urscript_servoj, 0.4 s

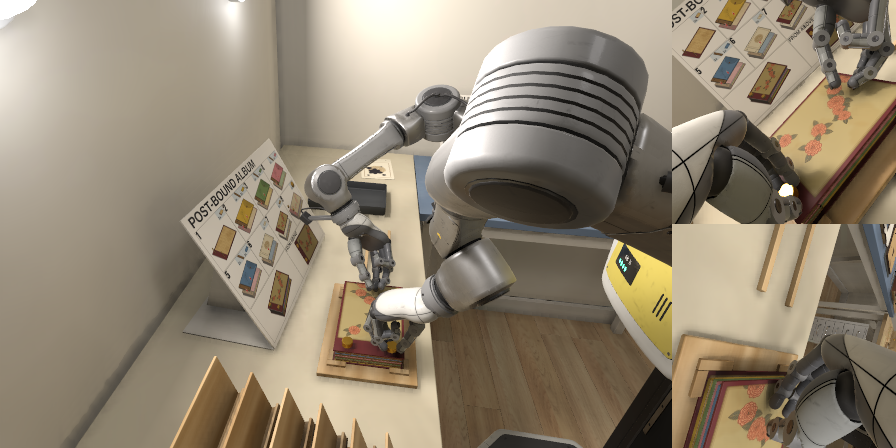R joints 81 49 -98 76 -46 90 -33, 537 -123 865, -28 72 -64, -69 -61 -39, 8, tips 17 38 135, 26 63 135, 7 63 135, -11 44 71. L joints 114 36 -116 124 -131 53 -64, 491 31 862, 0 0 -100, -96 28 0, 10, tips 16 -36 134, 25 -61 135, 6 -64 136, -11 -47 60. Torso joints 649. Base. Camera 535 551 1411, 11 -85 -52, -99 -15 4
servoj([1.4189, 0.8580, -1.7026, 1.3248, -0.8116, 1.5696, -0.5815]) # right
rq_move(235) # right
set_thumb([0.017, 0.038, 0.135]) # right
set_index([0.026, 0.063, 0.135]) # right
set_middle([0.007, 0.063, 0.135]) # right
set_ring([-0.011, 0.044, 0.071]) # right
servoj([1.9959, 0.6205, -2.0262, 2.1649, -2.2883, 0.9250, -1.1109]) # left
rq_move(230) # left
set_thumb([0.016, -0.036, 0.134]) # left
set_index([0.025, -0.061, 0.135]) # left
set_middle([0.006, -0.064, 0.136]) # left
set_ring([-0.011, -0.047, 0.060]) # left
set_torso([0.649])
set_base([0.000, 0.000, 0.0000])

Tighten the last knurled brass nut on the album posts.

servoj([1.4160, 0.8557, -1.7048, 1.3229, -0.8146, 1.5681, -0.5828]) # right
rq_move(223) # right
set_thumb([0.016, 0.038, 0.135]) # right
set_index([0.029, 0.073, 0.137]) # right
set_middle([0.007, 0.062, 0.136]) # right
set_ring([-0.011, 0.044, 0.072]) # right
servoj([1.9972, 0.6565, -2.0461, 2.1718, -2.3424, 0.8412, -1.1844]) # left
rq_move(226) # left
set_thumb([0.016, -0.035, 0.134]) # left
set_middle([0.006, -0.066, 0.136]) # left
set_base([0.000, 0.000, 0.0003])
